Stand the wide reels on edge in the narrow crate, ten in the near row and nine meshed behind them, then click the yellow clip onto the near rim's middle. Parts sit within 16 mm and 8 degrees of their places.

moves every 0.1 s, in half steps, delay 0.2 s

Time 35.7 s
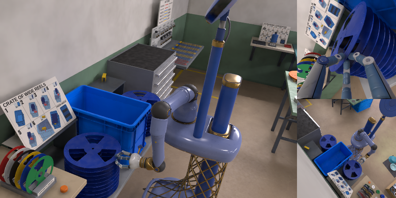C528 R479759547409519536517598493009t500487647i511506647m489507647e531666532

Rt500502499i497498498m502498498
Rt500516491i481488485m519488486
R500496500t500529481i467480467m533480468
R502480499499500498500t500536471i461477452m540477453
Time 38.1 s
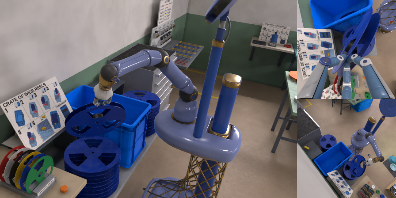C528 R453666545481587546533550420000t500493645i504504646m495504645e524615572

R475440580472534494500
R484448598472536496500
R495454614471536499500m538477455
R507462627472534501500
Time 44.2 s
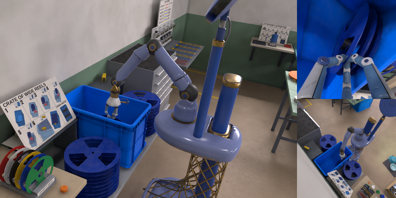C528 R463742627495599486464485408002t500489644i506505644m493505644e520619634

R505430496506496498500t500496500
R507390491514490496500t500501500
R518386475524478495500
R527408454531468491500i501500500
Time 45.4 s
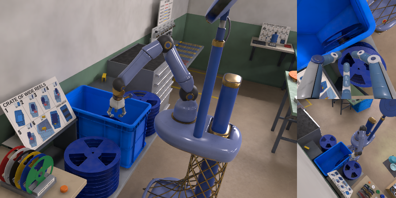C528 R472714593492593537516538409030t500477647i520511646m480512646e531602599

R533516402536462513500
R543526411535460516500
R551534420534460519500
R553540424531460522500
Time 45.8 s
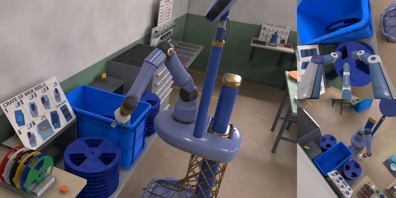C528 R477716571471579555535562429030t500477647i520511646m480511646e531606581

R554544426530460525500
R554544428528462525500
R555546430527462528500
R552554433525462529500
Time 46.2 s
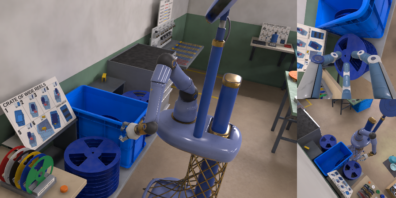C528 R487724555443559558540581457030t500477647i520511646m480511646e533615561

R543580447522464528500e529612397
R535608464517468525500e527640402
R523628482514474522500e527656418
R511632495509480518500
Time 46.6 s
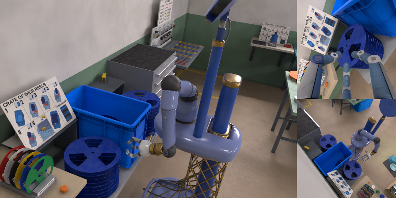C528 R496737542420535548530594481030t500477647i520511646m480511646e539634538

R489614509508484514500
R470586517504488509500
R460552519502492506500
R460524519
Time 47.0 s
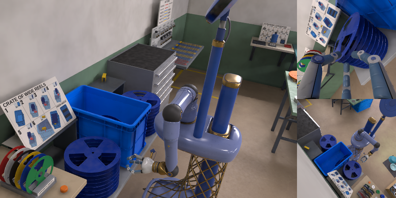C528 R497761540410520538519598492030t500477647i520511646m480511646e544665525

R475508513
R490502506
hold
R500498500
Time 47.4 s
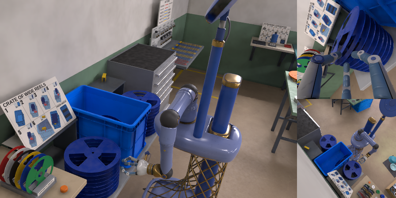C528 R490766543409519536517598493030t500477647i520511646m480511646e543674525

R498498501t500503500i498499500m502499500
R484500504t500505500i496498500m504498500
R467502509t500505500
R460502512t500505500i496498500m504498500
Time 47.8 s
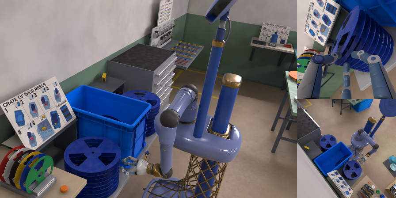C528 R490766543409519536518598493029t500478647i520511646m480511646e542673525

R461500516t500505500i496498500m504498500
R465498515t500505500i496498500m504498500
R470500512t500505500i496498500m504498500
R480500508t500505500i496497500m504497500
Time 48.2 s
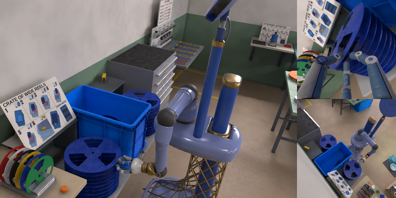C528 R482767546409519536518598493017t500485647i515509647m485509646e539673527

R489500505t500505500i496497500m504497500
R494500502t500499500i496497500m504497500
Rt500499499i495498500m504498500
Ri495498500m504498500
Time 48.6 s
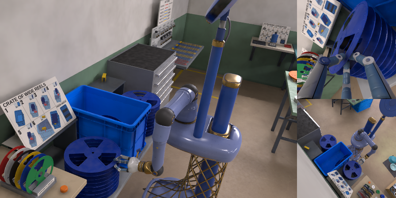C528 R478766547409519536518598493007t500489647i510506647m490506647e537673528

Ri495497500m505497500
R500496500t500507497i492495495m508495495
R502480499499500498500t500521488i475486479m525486479
R501460497498500496500t500532477i463479459m536479460
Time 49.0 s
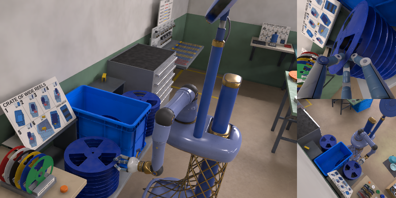C528 R478767547409519536518598493003t500487647i507504648m493504648e536673528

R500438494498502494500t500534473i461478453m539478454
R496418491496506491500
R491394484492512486500
R484376476491518482500
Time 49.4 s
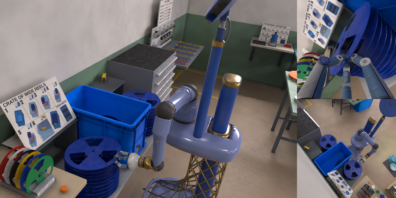C528 R478759547409522536520598492000t500492645i505503645m495503645e536664529

R475370471488524477500
R468372470485530474500i462478455
R464374471483532475500
R461376475481532475500
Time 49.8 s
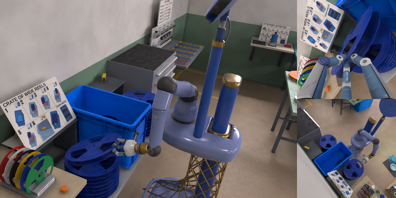C528 R474733542420539546534592480000t500492645i504503645m495503645e535636539

R457376481479534476500
R456380488480534478500
R456380494478532479500
R456384499477532481500
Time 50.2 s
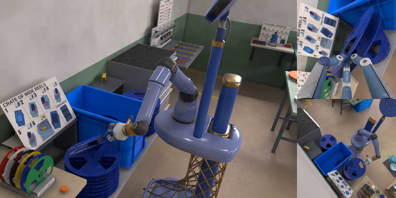C528 R467708538442560555543580458000t500492645i504503645m495504645e534618556

R454390510475532482500
R455398521475532482500
R456406535474534485500
R456412544473534487500
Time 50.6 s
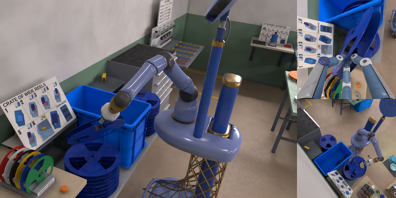C528 R459685539465577553542564435000t500492645i504503645m495504645e531614565

R459416552472532490500
R462418559472532490500
R468424565473534492500
R473430570472534494500
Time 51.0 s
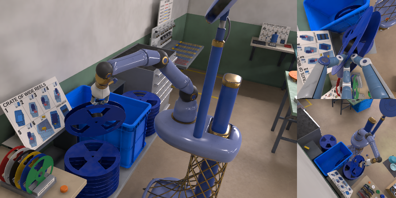C528 R451667548485590542529544415000t500492645i504503645m495503645e524615572

R481434584472534496500
R492440601472534496500
R501450617473534498500
R508458624474534500500
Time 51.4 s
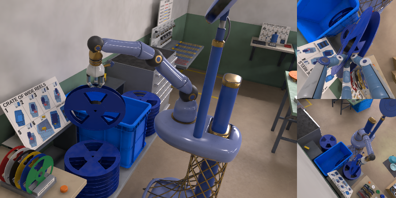C528 R446653563498597524508524403000t500492645i504503645m495503645e518617581

R516464628477532501500
R523468629479528502500
R531476628482524503500
R538484629486520504500
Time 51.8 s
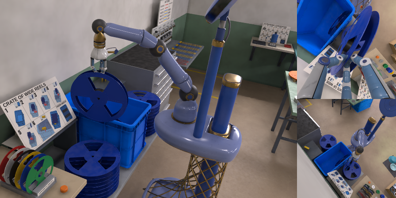C528 R448646586501600507487507401000t500492644i504503645m495503645e523609599

R542492628488516503500
R544496622492512501500
R543500614494510502500
R538502603494508502500
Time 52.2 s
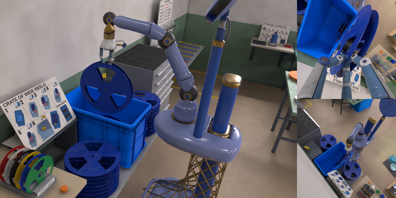C528 R456643615498600494471494405000t500492644i504503645m495503645e535601612

R534508588496506502500
R530514577496506500500
R523520560
R517524545498504501500
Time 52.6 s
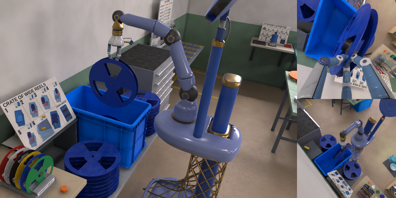C528 R463644634496599491466490406000t500492644i504503645m495503645e542598618

R513522531
R509516522
R505508511
R502502504
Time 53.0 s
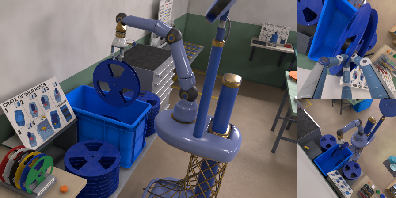C528 R467649644496599489464488408000t500492644i504503645m495503645e544598621

hold
hold
R498512496
R498530494498500501500
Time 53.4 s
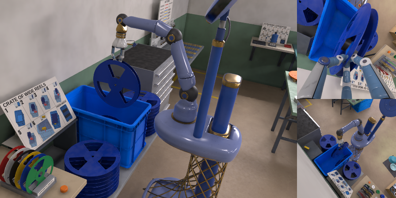C528 R468650646496599489464488408000t500492644i504503645m495503645e545598622

R498550490
R497564488
R494582485
R493598483498500501500
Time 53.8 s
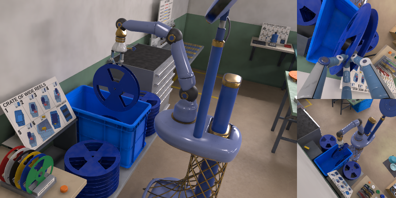C528 R467658644496599488464487408000t500492644i504503645m495503645e545598621

R496604484
R496606486
R499606487
R500606489
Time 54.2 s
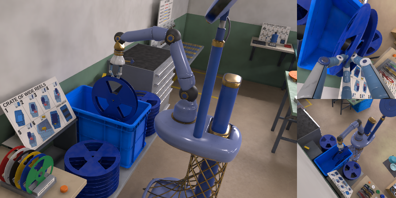C528 R466679641496599487464487408000t500492644i504503645m495503645e543598622

R500608489
R501606491
R501606491
R501606491
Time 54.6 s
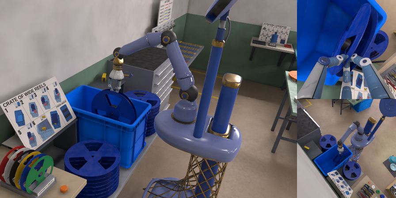C528 R465703639496599487464486408000t500492644i504503645m495503645e538602625

R500606489
R500602489
R500584489499500503500
R500562489497500503500
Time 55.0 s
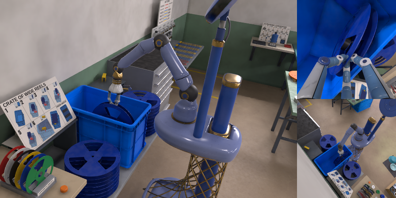C528 R465726637496599487464486408000t500492644i504503645m495503645e529609629

R500542489495500504500
R498532490494500502500
R498526494494500502500
R498520496
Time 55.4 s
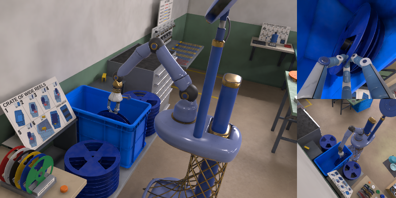C528 R465738634494599485465484408000t500492644i504503645m495503645e523616633

R502516499
R500514500
hold
Rt500531475i462477455
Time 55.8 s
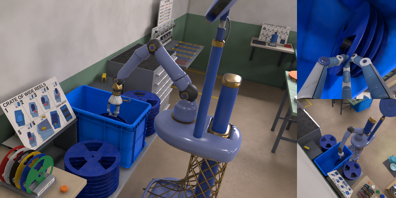C528 R465743633494598483465482408000t500492644i504503645m495503645e521619635

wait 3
R502506499t500525483i468481469m531481469
Rt500509495i487492492m513493492
Rt500499500i500500501m500500501
R500502500t500499500i501500500m499500500
R500494500t500498500i501500499m499500499
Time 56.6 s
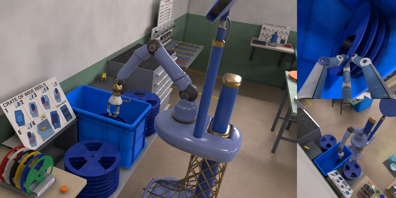C528 R465743634493598483465482408000t500492644i505504646m495504646e520620635

R501474497t500498500i501500499m499500499
R502428495506498498500t500494500i505502499m495502499
R507388491514492496500t500486501i512506500m489506500
R516382472524480495500m489506500
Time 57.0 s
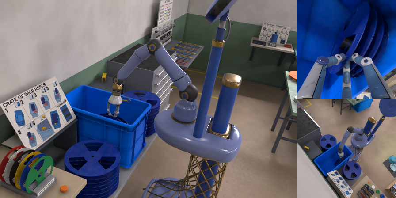C528 R465742633493598483465482408003t500489645i507505646m492505646e521618635

R524400449531470491500t500493502
R523436419536462492500t500500501
R519468395538460493500i502501500
R518486380540460497500t500501500m499500501
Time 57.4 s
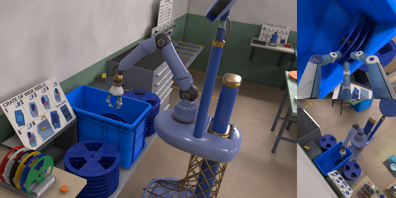C528 R468720628497600497476497403027t500476646i518511646m482511646e531605621

R514492373539460499500
R516494372538460504500
R516498372539460505500
R519500373538460508500
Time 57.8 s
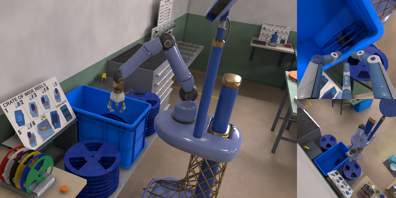C528 R471715605496597524505524403029t500477647i519512646m480511647e534601602

R521504379537460511500
R531518392537462515500
R540536403535462518500
R547550415534460520500
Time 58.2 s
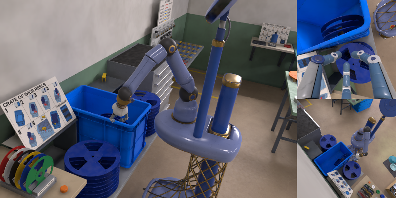C528 R475714580480586547529551419029t500477647i520512646m480511647e534603584

R550558423533460521500
R554560426531460524500
R554560426530462526500
R554562428527462530500
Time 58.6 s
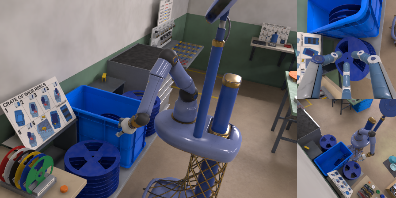C528 R483723561454568557540573445029t500477647i520512646m480511647e535612563

R552570431524462531500
R543592447520464528500
R534616462519468525500
R521632483515474522500
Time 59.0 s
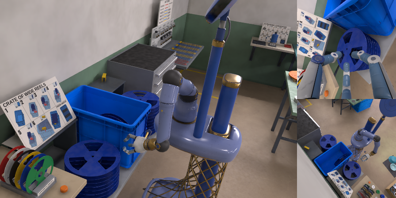C528 R493736546427544552534590472029t500477647i520512646m480511647e542631539

R509634496510480520500
R489614509508486514500
R472588516506488508500
R460552519504492505500
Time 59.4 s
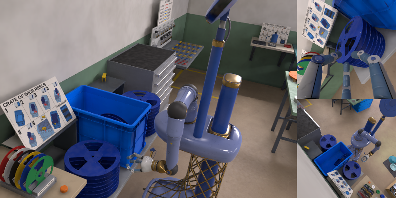C528 R497761540412525541522597488029t500477647i520512646m480511647e551664523

R460524519
R475508513
R490502506
hold
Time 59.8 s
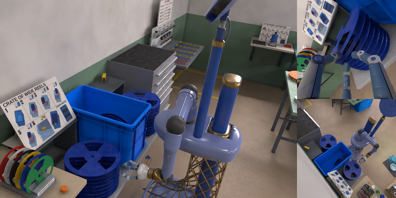C528 R491773542409518537517598493029t500477647i520512646m480511647e550681522

hold
R485500506t500505500i496497500m505497500
R470500512
R463500515t500505500m505497500
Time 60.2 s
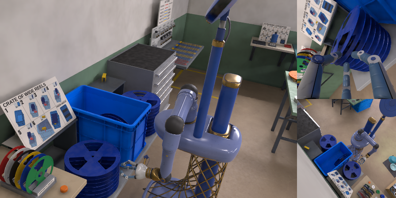C528 R489774543409519536518598493029t500477647i520512646m480511647e549681523

R463500515t500505500i496498500m505497500
R467500514t500505500i496498500m505497500
R473500513t500505500i496498500m505497499
R480500508t500505500i496498500m506497499
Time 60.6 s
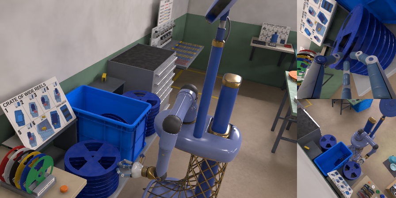C528 R482774546409519537518598493018t500483647i516509646m486508647e546681524

R487500505t500505500i496498500m505497500
Rt500500499i496497500m504498500
Rt500499499i496497500m504497500
Ri495497500m504498500
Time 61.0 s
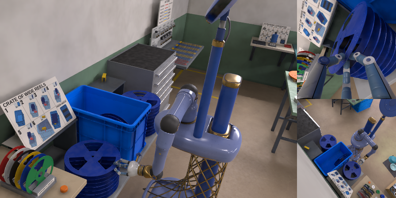C528 R478774548409519537518598493007t500488647i511507647m492505647e543681525

Ri495497500
R500496500t500508496i490495493m511494493
R500480500499500498500t500522487i473485477m527484476
R501460497498500496500t500533476i462479458m539478456
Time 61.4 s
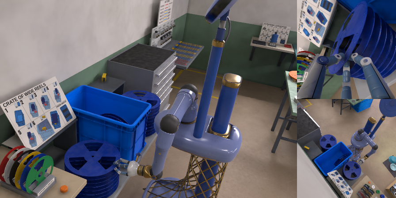C528 R478774548409519536518598493003t500486647i508504648m494503648e543681525

R500434494498502494500t500533474i461478454m540477451
R497414488496504491500i464479457m538477453
R491390482494512485500
R484372476491518482500
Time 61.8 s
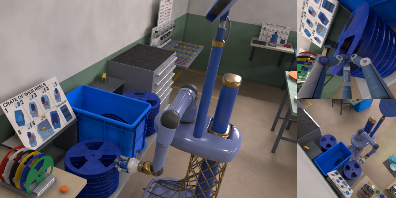C528 R478768548409521536520598492000t500491644i503503644m498503646e543672525

R476364473486526478500
R468362470486530476500
R463362472483532475500
R460362476483534475500
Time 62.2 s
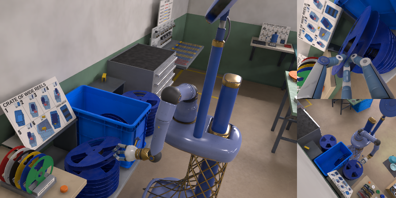C528 R476745544416534543530594484000t500491644i504503644m497503646e540641534

R457362481481534475500
R454362484479534476500
R454364493476534479500
R453370502475534480500
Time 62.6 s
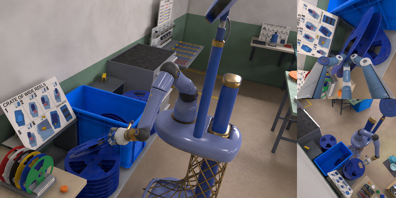C528 R468714539439557555542582461000t500491644i503503644m498503646e537620551

R453378513475534482500
R453386524473534483500
R453398537472534485500
R453406550470534486500
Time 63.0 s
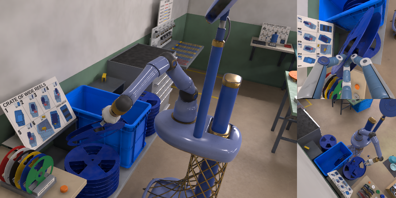C528 R460688539463576554542566437000t500491644i504503644m497503646e533613563

R456412557471534488500
R461416564472534490500
R468420569470536491500
R476426579469536493500
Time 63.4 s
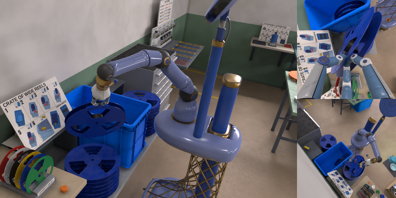C528 R451668548484589543529545416000t500491644i503503644m497502646e525615571

R484434598470536495500
R495442614471536499500
R505450628474534500500
R514458633475534502500
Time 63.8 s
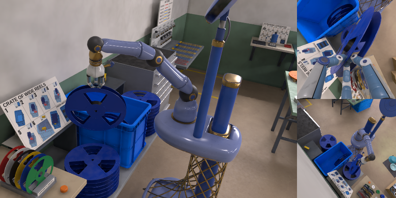C528 R446653563498597523508523403000t500491644i503503644m497502646e519616581

R523466633477532501500
R530472635479528502500
R535480633484520504500
R542488632488516503500
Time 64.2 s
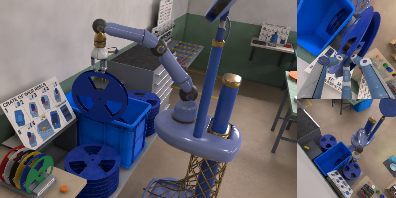C528 R449645590501600504483504402000t500491644i503503644m497502646e525607600

R547494630492512501500
R546498628494510502500
R545500620494508502500
R543502608496508502500
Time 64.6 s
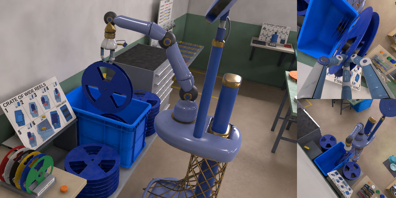C528 R457643618498600494471494404000t500491644i503503644m497502646e536600612

R536508591496506500500
R530514578496506500500
R523522562
R520524548500504500500
